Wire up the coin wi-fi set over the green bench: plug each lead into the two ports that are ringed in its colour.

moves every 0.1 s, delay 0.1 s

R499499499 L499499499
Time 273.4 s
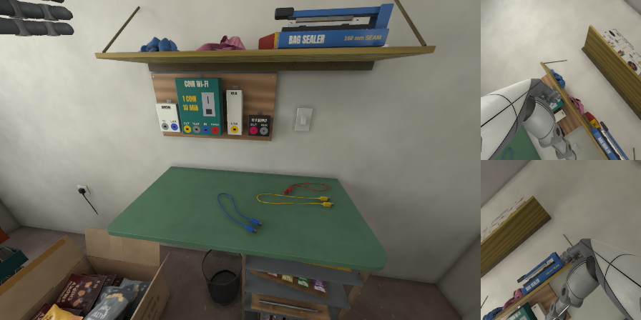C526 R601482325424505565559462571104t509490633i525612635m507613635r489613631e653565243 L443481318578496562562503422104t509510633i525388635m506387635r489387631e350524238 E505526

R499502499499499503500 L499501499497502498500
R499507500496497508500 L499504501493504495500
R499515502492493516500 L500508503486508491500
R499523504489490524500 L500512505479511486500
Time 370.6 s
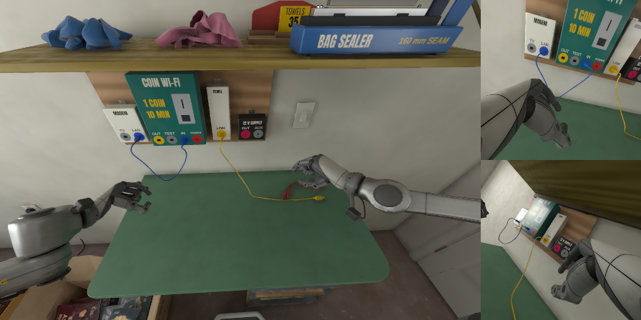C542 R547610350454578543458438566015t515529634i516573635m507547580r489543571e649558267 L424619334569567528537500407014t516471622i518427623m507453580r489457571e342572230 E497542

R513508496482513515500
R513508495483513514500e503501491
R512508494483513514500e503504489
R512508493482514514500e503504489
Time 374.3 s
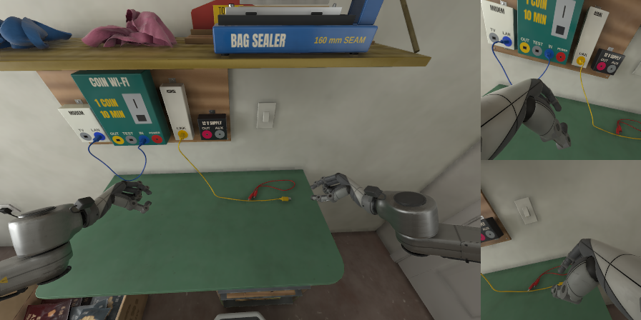C542 R560618340429567522530500596015t515529634i516573635m507547580r489543571e652554254 L425619335570567527536500407014t516471622i518427623m507453580r489457571e342572232 E498542

E563500
E549500
hold
hold
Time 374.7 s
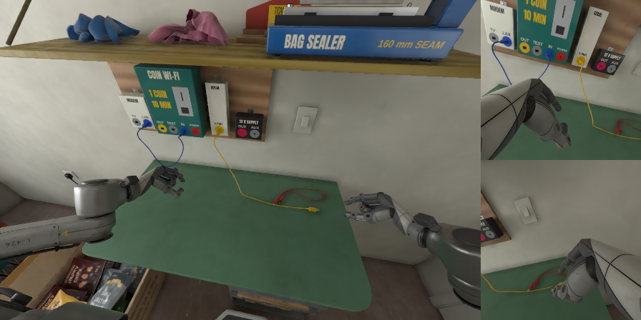C542 R583618323436567538551500586015t515529634i516573635m507547580r489543571e653554218 L451619348574567510514500401014t516471622i518427623m507453580r489457571e346572267 E511542

hold
hold
hold
hold
L508503498501502499500
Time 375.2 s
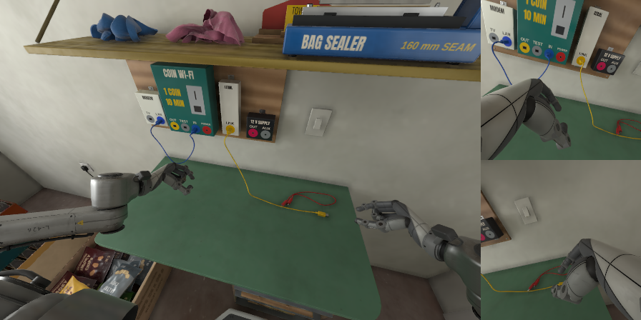C542 R587618319437567540554500584015t515529634i516573635m507547580r489543571e652554212 L455619350574567507510500400014t516471622i518427623m507453580r489457571e348572273 E513542

L519508497502504498500
L532514497503506496500
L543519496504509495500
L552521495505510495500
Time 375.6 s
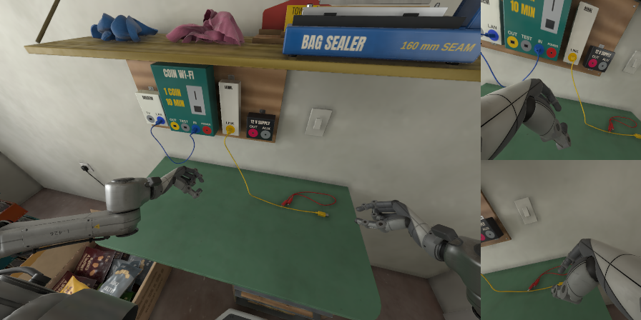C542 R587618319437567540554500584015t515529634i516573635m507547580r489543571e652554212 L466624349577563504503503400014t516471622i518427623m507453580r489457571e351582276 E513542

L555521495506510495500e533555521
L557520495506510495500
L558519495505510496500
L559518496505510497500
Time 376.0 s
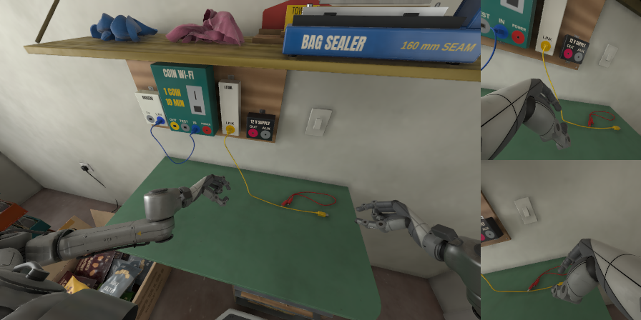C542 R587618319437567540554500584015t515529634i516573635m507547580r489543571e652553212 L490633347582558497489511401014t516471622i518427623m507453580r489457571e364606284 E513542

L559517498504509498500
L559515499504508499500e547529527
L559514499503507500500e548523528
L559514500503506501500e551519528
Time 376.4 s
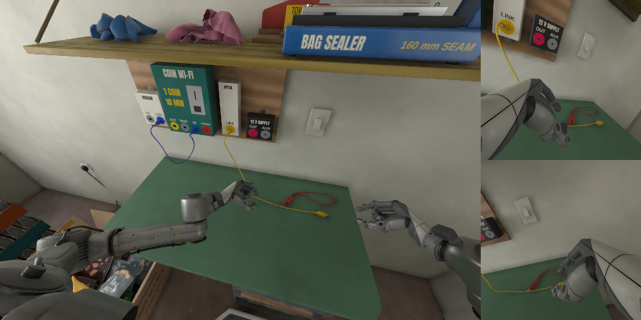C542 R587618319437567540554500584015t515529634i516573635m507547580r489543571e652553212 L516640346582556490476518404014t516471622i518427623m507453580r489457571e384622294 E513542

L559513501502505502500
L560513503501504504500
L560513505500503506500
L559514507498501509500e560496533
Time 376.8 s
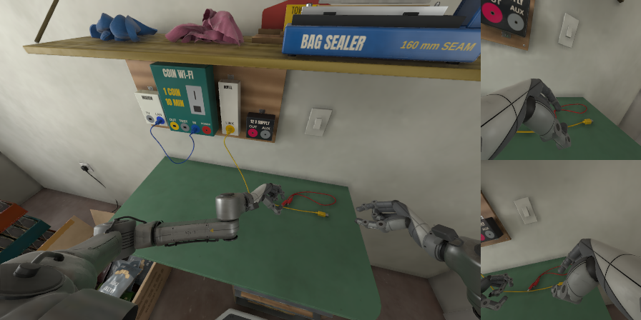C542 R587618319437567540554500584015t515529634i516573635m507547580r489543571e652553212 L542646347579560485468518407014t516471622i518427623m507453580r489457571e406629305 E513542

L557516509497499511500e562490533
L552517511496497513500e562486529
L546517512494496514500e560484524
L535514510495496512500e550485517
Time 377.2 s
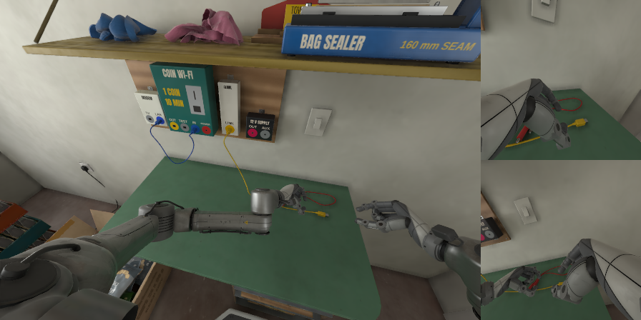C542 R586619319437567540554500584015t515529634i516573635m507547580r489543571e651553211 L565654350568571482467508406014t516471622i518427623m507453580r489457571e432627318 E513542

L523510508496496508500e535488511
L510505505498498504500e519493505
hold
L497499500500499501500
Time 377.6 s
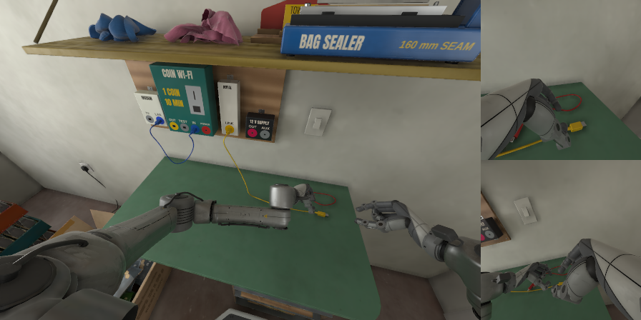C542 R586618319437567540554500584015t515529634i516573635m507547580r489543571e651553211 L574658353562576480469500405014t516471622i518427623m507453580r489457571e447622323 E513542

hold
hold
hold
hold
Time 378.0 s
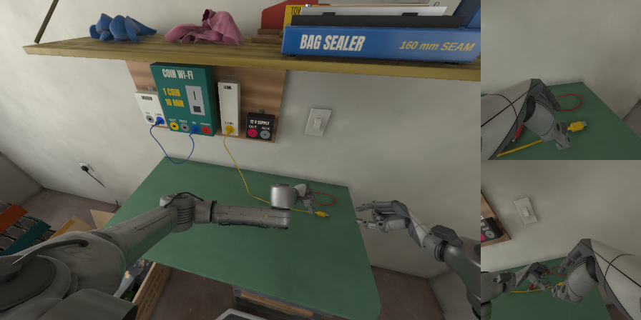C542 R586619319437567540554500584015t515529634i516573635m507547580r489543571e651553211 L574658353561577481470500405014t516471622i518427623m507453580r489457571e447622323 E513542

L498499500
L497499500
hold
hold
hold
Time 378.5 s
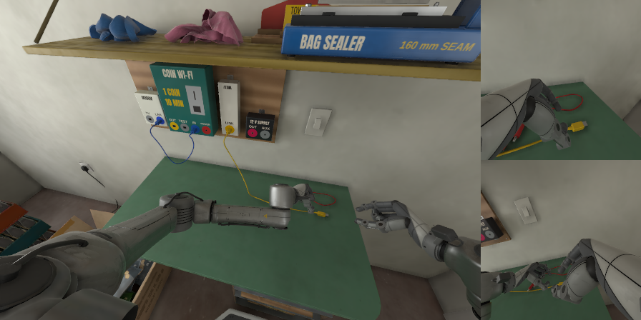C542 R586619319437567540554500584015t515529634i516573635m507547580r489543571e651553211 L573658353561577481470500405014t516471622i518427623m507453580r489457571e447622323 E513542

L503502498
L507506496
L512510494
L515513493501499499500
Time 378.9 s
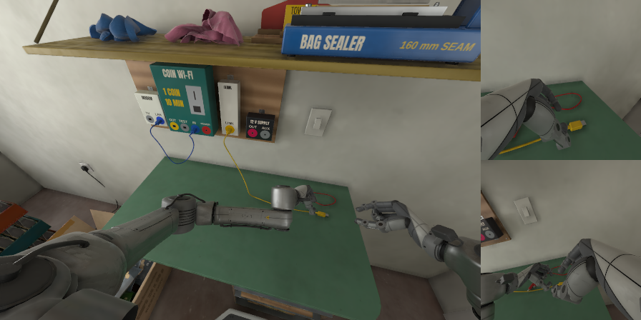C542 R586619319437567540554500584015t515529634i516573635m507547580r489543571e651553211 L576660352561577481470500405014t516471622i518427623m507453580r489457571e449623322 E513542

L515516493
L513517494
L508515495500499500500e513504493
L503511497
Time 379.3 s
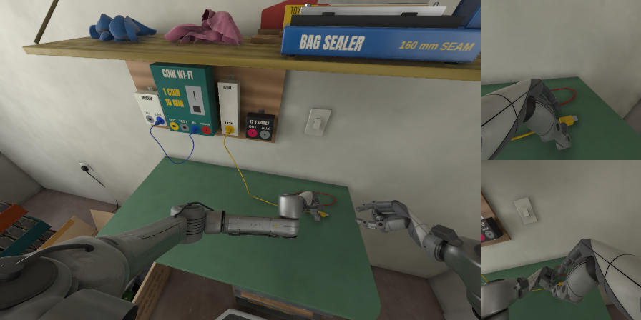C542 R586619319437567540554500584015t515529634i516573635m507547580r489543571e651553212 L582668350562577482471500404014t516471622i518427623m507453580r489457571e456627317 E513542

L500507499
L499504499
L499501500
L499501500t500500501
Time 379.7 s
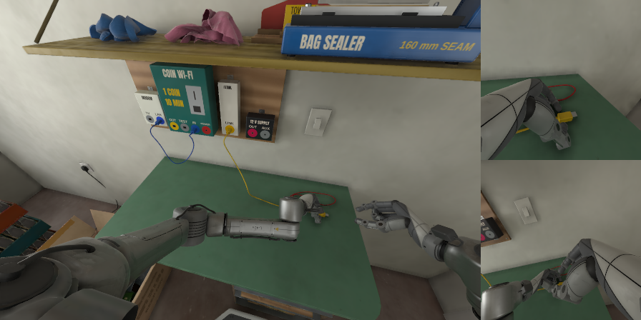C542 R586618319437567540554500584015t515529634i516573635m507547580r489543571e651553212 L583670350562576482472500404014t516471622i518427623m507453580r489457571e457627316 E513542

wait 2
Lt500498500i500503500
Lt501496500i501505500
hold
Lt500496501i500505500
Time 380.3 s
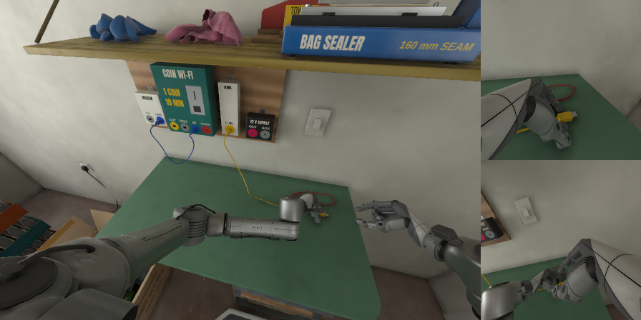C542 R586618319437567540554500584015t515529634i516573635m507547580r489543571e651553212 L583670350562577482472500404010t517469621i518431623m507453580r489457571e458627316 E513542

Lt500497501i500505500
Lt500496501i500505500
Lt501496500i501505500
Lt500499500i500501500
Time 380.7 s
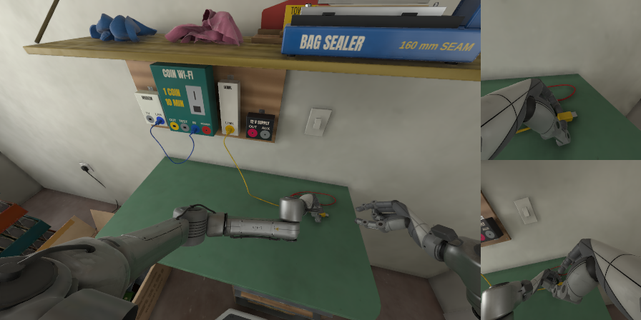C542 R586618319437567540554500584015t515529634i516573635m507547580r489543571e651553212 L583670350562576482472500404005t517466622i518436624m507453580r489457571e458627316 E513542

Lt500492498i501508496m500500498r500500499
Lt501484494i503515491m500500496r500500497
Lt502478491i504520488
Lt502479492m500500497r500500497
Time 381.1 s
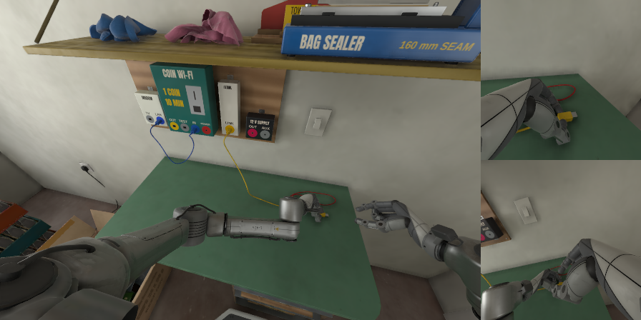C542 R586618319437567540554500584015t515529634i516573635m507547580r489543571e651553212 L583670350562577482472500404003t517464621i519438623m507453577r489457569e458627316 E513542

Lt502479492m500500497r500500497
Lt502479492m500500497r500500497
Lt502479492m500500497r500500497
Lt502479492m500500497r500499497
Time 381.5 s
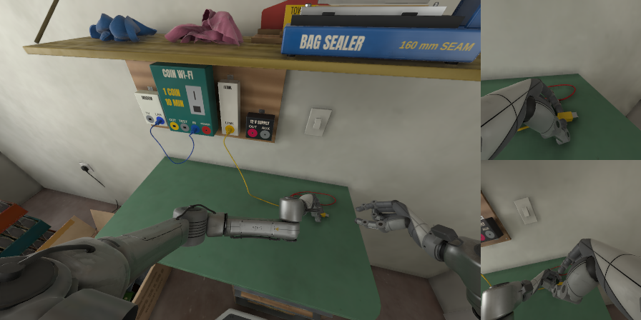C542 R586618319437567540554500584015t515529634i516573635m507547580r489543571e651553212 L583670350562577482472500404002t517464621i520438623m507453574r489457565e458627316 E513542

Lt502479492m500500497r500499497
Lt502479492m500500497
Lt502479492m500499497r500499498
Lt502479492
L499498500t502479492m500499498r500499499
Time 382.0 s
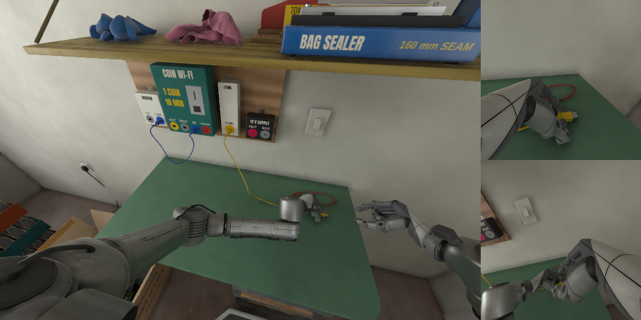C542 R586618319437567540554500584015t515529634i516573635m507547580r489543571e651553212 L583670350562577482472500404002t517464621i520438623m507452569r489455561e458627316 E513542

L499495500t503479492m500499499r500498499
L499489500t502482493i502517491
L498484499t502487495i501512494m500499499
L499483499t501492497i500508496
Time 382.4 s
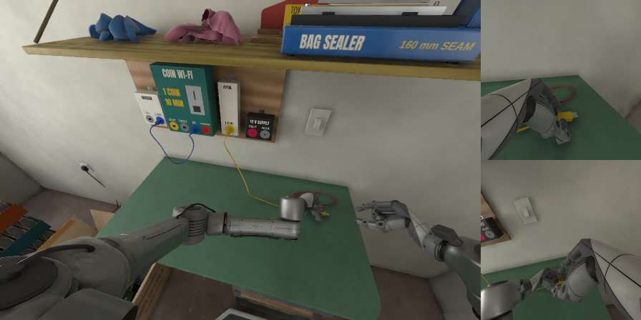C542 R586618319437567540554500584015t515529634i516573635m507547580r489543571e651553211 L583668350562577482472500404003t517463622i521437623m507451568r489453560e457627316 E513542

L499487499
L499492499
Lm500501501
hold
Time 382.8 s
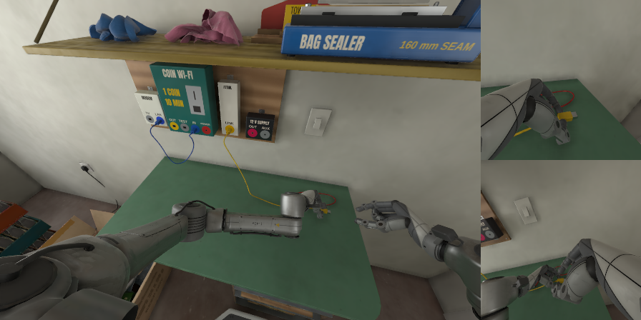C542 R586618319437567540554500584015t515529634i516573635m507547580r489543571e651553211 L583663350562577482472500404004t517464622i519437623m507451567r489453560e457625318 E513542

L499498499
hold
L495496497501501499500
L489491493503502497500
L478484487504503495500e473506499
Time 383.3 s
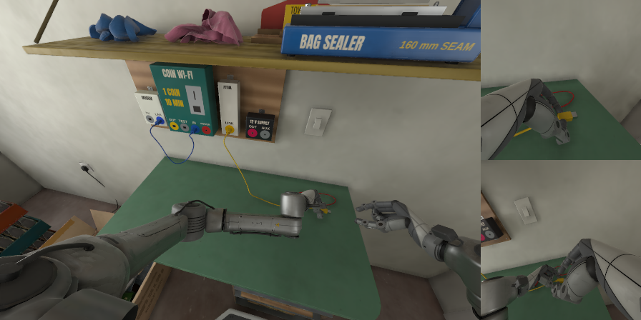C542 R586618319437567540554500584015t515529634i516573635m507547580r489543571e651553211 L582663349562576482471501404003t517464622i519437623m507452568r489453560e456626318 E513542

L467476482506504492500t502489497i502509496e459508497
L458470481507505491500t502487496i502511495e449508493
L452468483507504490500t502485495i502514494e444506490
L448467487507503490500t503483494i503516492e442503489
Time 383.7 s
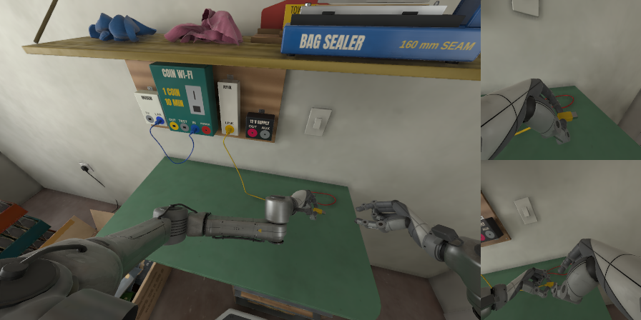C542 R586618319437567540554500584015t515529634i516573635m507547580r489543571e651553211 L570653343568572485467512406003t517464622i519437623m507452568r489453560e439629316 E513542

L446468492505503490500t503481493i504518491e441500487
L445468497504502490500t503479491i503519488e442495486
L445469501503500491500t503480491e444491485
L444470505501499492500t503479491i504519489e446488483
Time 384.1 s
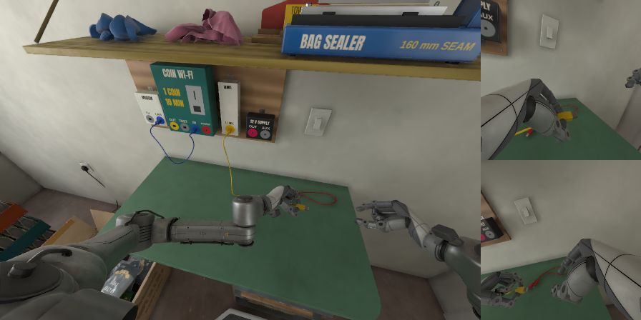C542 R587618319437567540554500584015t515529634i516573635m507547580r489543571e651553212 L548639340577563489467525409003t517464622i519437623m507452568r489453560e415629311 E513542

L444472508500498493500t503479491e448485482
L444473511500496493500e450483481
L444474513499495493500
L444475515498494494500
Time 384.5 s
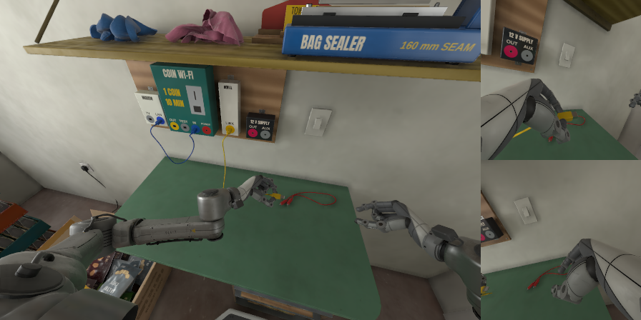C542 R587618319437567540554500584015t515529634i516573635m507547580r489543571e652553211 L525627344584555493473529408003t517464622i519437623m507452568r489453560e392623303 E513542

L444475517498494495500
L444476519497492495500e461474478
L444477521497491496500
L445478521496490496500
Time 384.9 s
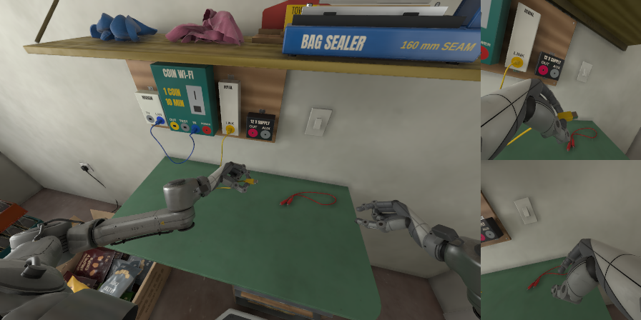C542 R587618319437567540554500584015t515529634i516573635m507547580r489543571e652553212 L502616351588548499484528405003t517464622i519437623m507452568r489453560e374613294 E513542

L445479523495489497500
L446480524495487497500
L446481524495486498500
L446482525494484498500e480471484
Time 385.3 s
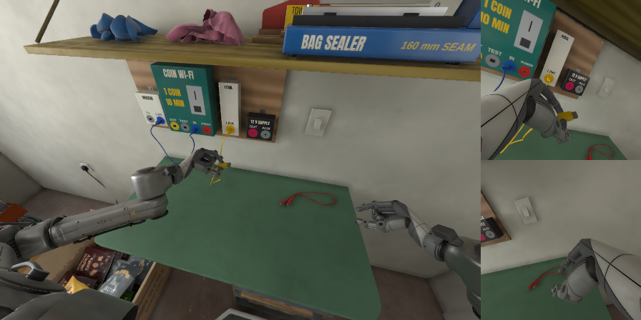C542 R587618319437567540554500584015t515529634i516573635m507547580r489543571e652553212 L479607362589545510500521402003t517464622i519437623m507452568r489453560e361601284 E513542

L446483526493482499500e482469488
L447484527492480500500e486472491
L449485526491478500500e489471496
L452487525491476501500e492470502
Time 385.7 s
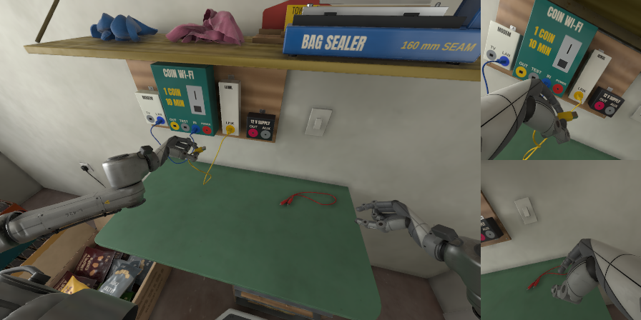C542 R587618319437567540554500584015t515529634i516573635m507547580r489543571e652554212 L456600373585545527524511404003t517464622i519437623m507452568r489453560e353588278 E513542

L455490524491475502500
L459492523491474503500
L464495520490474503500
L470497517490474504500
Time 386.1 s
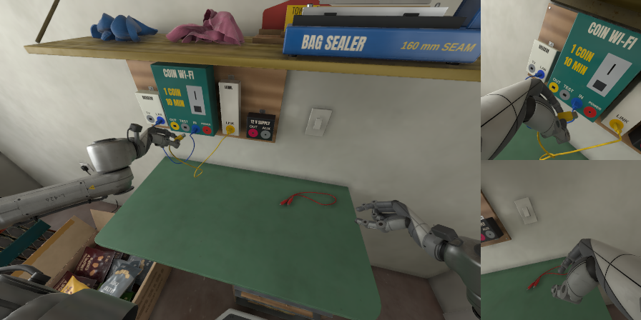C542 R587618319437567540554500584015t515529634i516573635m507547580r489543571e652554212 L437596385571552547556500417003t517464622i519437623m507452568r489453560e351577280 E513542

L475499515491473505500e511497531
L479502512491473505500
L483503510491473506500
L488505509492475506500
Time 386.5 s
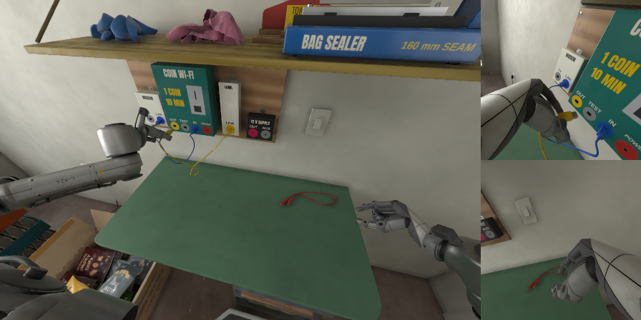C542 R587618319437567540554500584015t515529634i516573635m507547580r489543571e652553212 L425597392547563562582494444003t517464622i519437623m507452568r489453560e355575291 E513542

L493506510493478505500
L497507513494483504500
L501507517496489503500
L503506518498494502500t503481493i503517491e519506522
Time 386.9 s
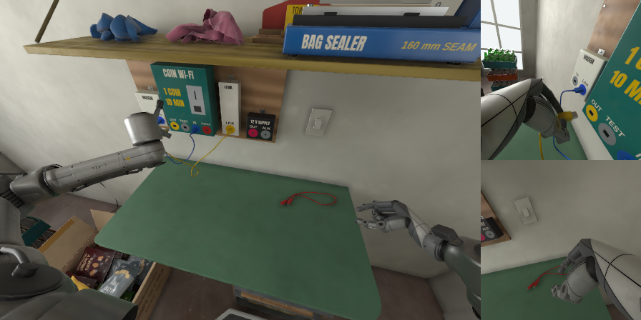C542 R587618319437567540554500584015t515529634i516573635m507547580r489543571e652553211 L420600397522572566596496472003t517464622i519437623m507452568r489453560e365582305 E513542

L503504515t503487495i502512494m500499499
L502502508t502490497i501509496
L500500502t502491497i500508496
L499499500t502491497
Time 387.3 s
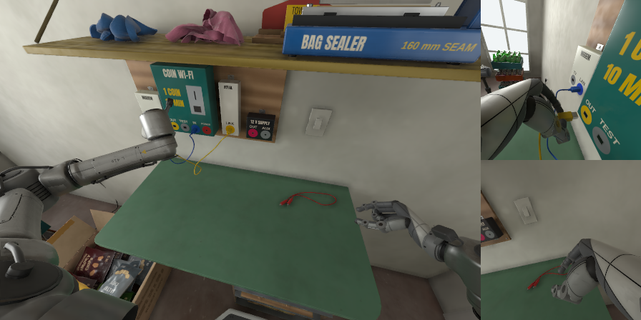C542 R587619319437567540554500584015t515529634i516573635m507547580r489543571e652553211 L421602403518574565597497477003t517464622i519437623m507451567r489453560e370584311 E513542

Lt502491497m500501501
Lt502491497
hold
hold
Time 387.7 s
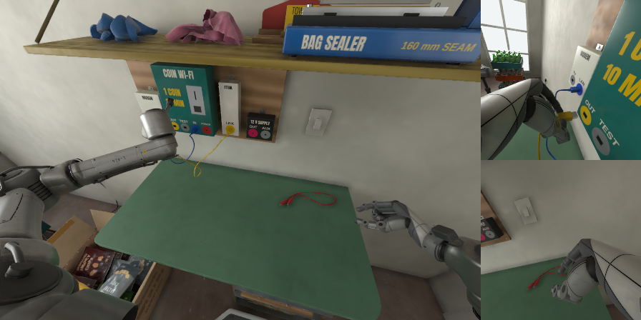C542 R587619319437567540554500584015t515529634i516573635m507547580r489543571e652553211 L421602404518573566597497477003t517464622i519437624m507451568r489453560e370584311 E513542

L500499498
hold
L500499498
hold
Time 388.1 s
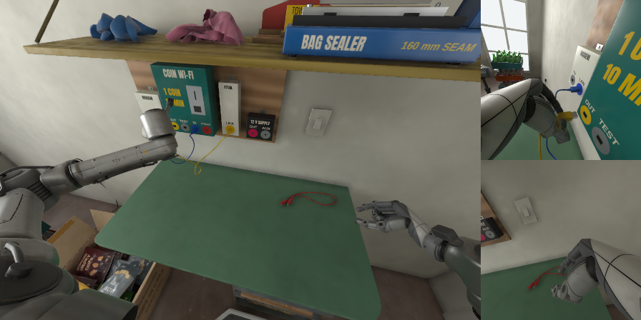C542 R587619319437567540554500584015t515529634i516573635m507547580r489543571e652553211 L421602403518573566597497477003t517464622i519437624m507452568r489453560e370584311 E513542

hold
hold
hold
hold
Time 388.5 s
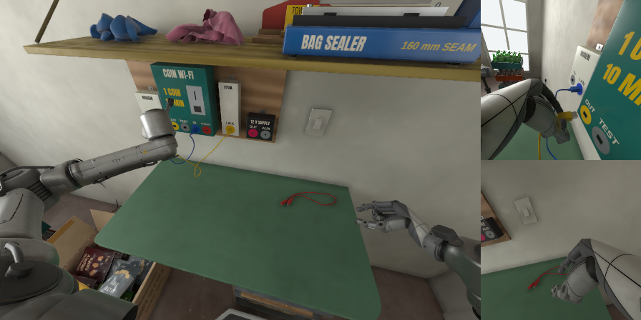C542 R587619319437567540554500584015t515529634i516573635m507547580r489543571e652553211 L421602403518573566597497477003t517464622i519437624m507452568r489453560e370584311 E513542

hold
hold
L500499500499500500500
L501499502498499501500
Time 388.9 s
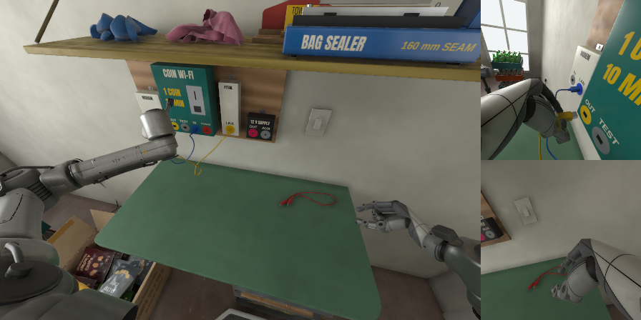C542 R587619319437567540554500584015t515529634i516573635m507547580r489543571e652553211 L421602403518573566597497477003t517464622i519437624m507452568r489453560e370584311 E513542

L502499503497498501500
L503499504496497501500
L502499505496497501500
L502499504496498501500
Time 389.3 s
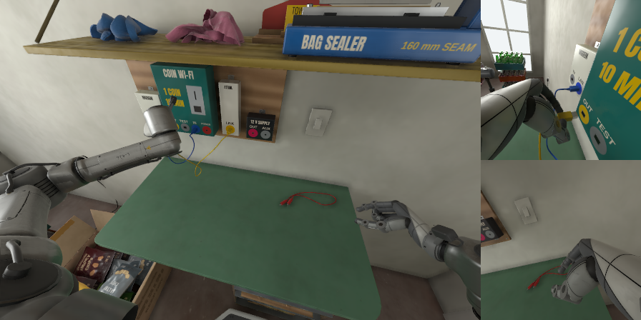C542 R587619319437567540554500584015t515529634i516573635m507547580r489543571e652553211 L422602405515576563598497480003t517464622i519437624m507452568r489453560e373585315 E513542

L502499504496498500500
L501499504498499500500
L500498505
L500499504
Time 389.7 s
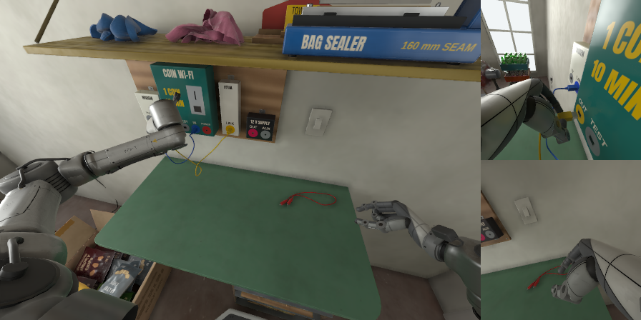C542 R587619319437567540554500584015t515529634i516573635m507547580r489543571e652553211 L423602407513580559598497482003t517464622i519437624m507452568r489453560e377584318 E513542

L501499504
L501499504
L501499505t502491497
L501500506t503488496i502511495
